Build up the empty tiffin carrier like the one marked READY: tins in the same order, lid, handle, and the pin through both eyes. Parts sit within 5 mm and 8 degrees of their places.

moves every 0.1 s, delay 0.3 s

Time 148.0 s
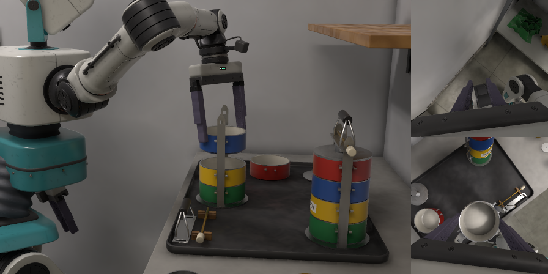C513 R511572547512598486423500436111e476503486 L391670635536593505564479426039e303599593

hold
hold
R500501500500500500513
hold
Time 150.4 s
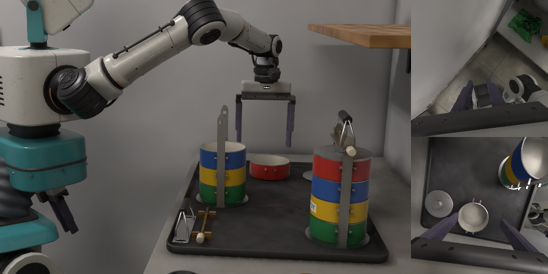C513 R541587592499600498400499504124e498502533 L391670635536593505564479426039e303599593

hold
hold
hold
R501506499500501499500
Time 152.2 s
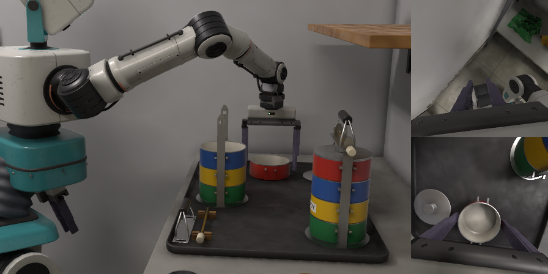C513 R545603594500600500400500509124e502509538 L391670635536593505564479426039e303599593

R500500500500500500490
R500497500500500500490
R499486497
R498473493
R495462486
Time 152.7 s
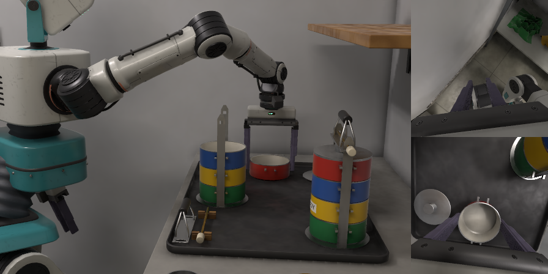C513 R545603594500600500400500509112e502509538 L391670635536593505564479426039e303599593

R492456478500501500500
R491454474
R491454473499501500500e488487471
R491454474
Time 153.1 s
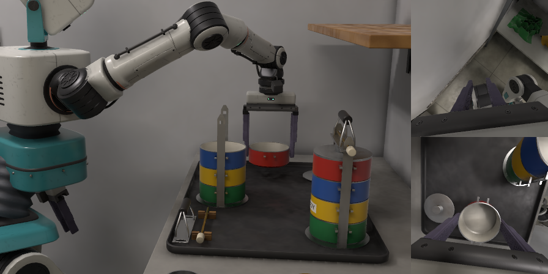C513 R544593591500600501400500509112e499504533 L391670635536593505564479426039e303599593

R491454474
R491454473499501501500
R490454473
R488455472
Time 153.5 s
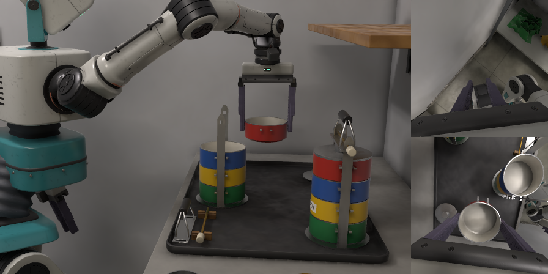C513 R540572579501600501401501511112e493498519 L391670635536593505564479426039e303599593

R485458472500500500500
R478467472
R471478472499499500500
R464488472e481505467
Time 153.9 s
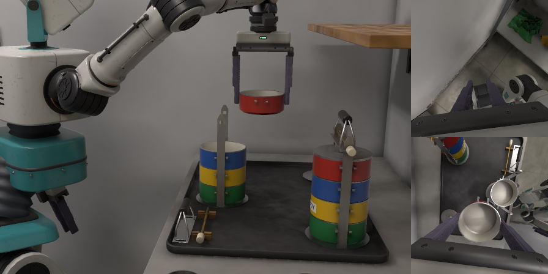C513 R534550565501600501401501512112e487494509 L391670635536593505564479426039e303599593

R460495473499499501500e473501468
R465501477e473500474
R473505483500499501500e482505479
R485508491
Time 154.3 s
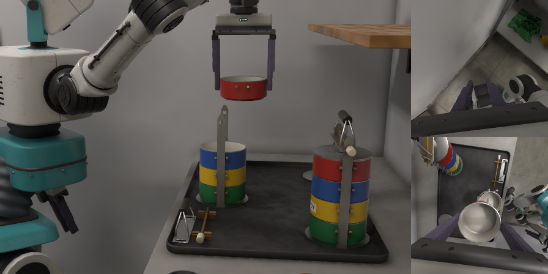C513 R522542555502600501401501511112e478494496 L391670635536593505564479426039e303599593

R495507497
R499504500
hold
hold
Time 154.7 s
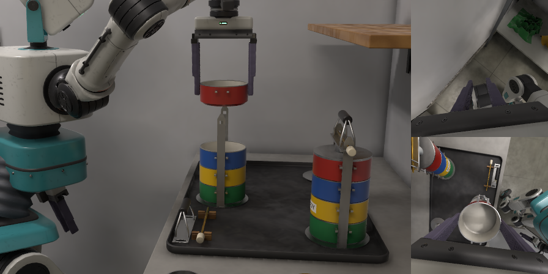C513 R510544547501600501400501509112e470496486 L391670635536593505564479426039e303599593

hold
R500505500
R500511500
R501517500
R501522500
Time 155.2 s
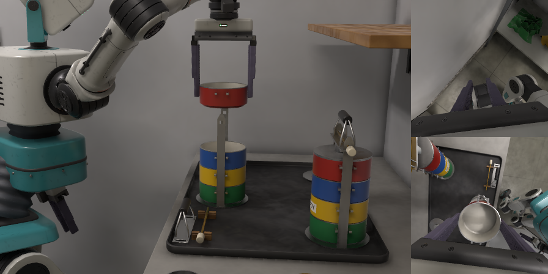C513 R510545547500600501400500509112e470497486 L391670635536593505564479426039e303599593

R500530500
R500536500
R500536500
R500530500
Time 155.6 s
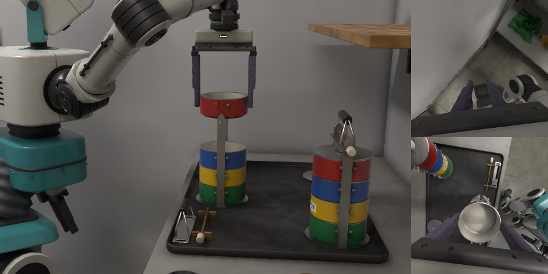C513 R510552547500600500400500509112e472500484 L391670635536593505564479426039e303599593

R499521500
R499512500
R500505500
hold
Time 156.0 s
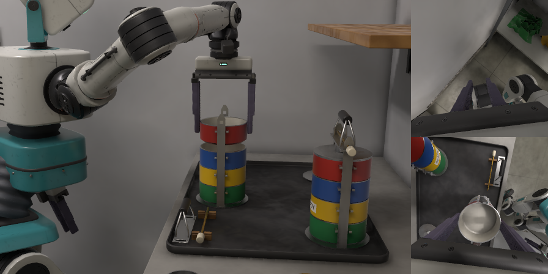C513 R511568547500600501400500509112e475508481 L391670635536593505564479426039e303599593

hold
R500500500500500500510
hold
hold
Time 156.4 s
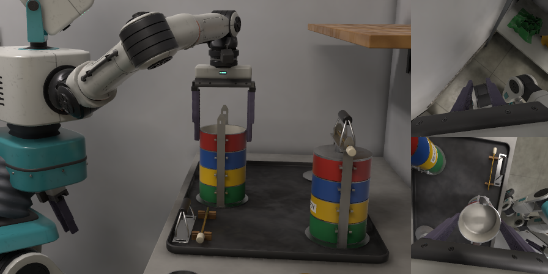C513 R510571547500600501400500509112e475509480 L391670635536593505564479426039e303599593

hold
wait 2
R500498500
R500486502500502500500
R500475505500504500500
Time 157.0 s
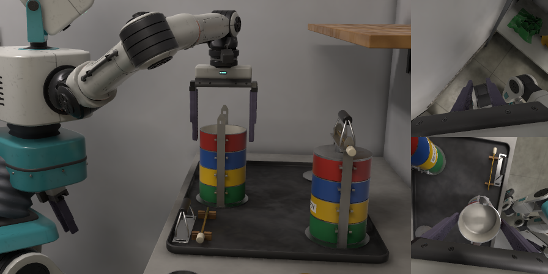C513 R510571547500600501400500509122e475509481 L391670635536593505564479426039e303599593

R503472512502506499500
R508477520503509499500
R516490530503511500500
R525503537504512499500
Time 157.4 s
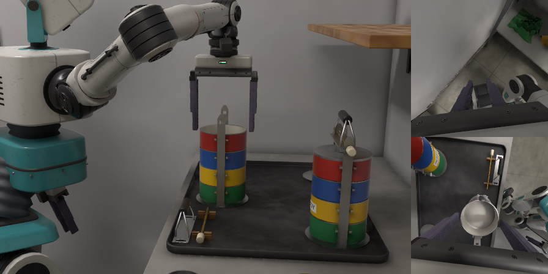C513 R510565548500600500401500512122e475506482 L391670635536593505564479426039e303599593

R534513536505512498500
R540518531506512498500
R544522525506513498500
R546524520506513497500
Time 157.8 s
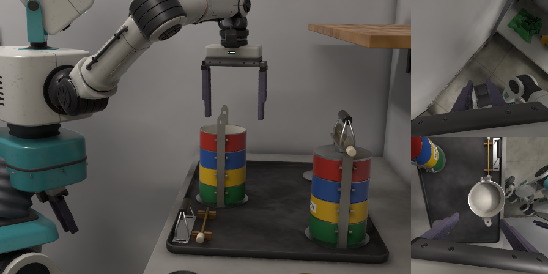C513 R519561563503600506405501530122e478497492 L391670635536593505564479426039e303599593

R547525518506512496500
R548525517506512496500
R548525517505512496500
R548525517505512496500
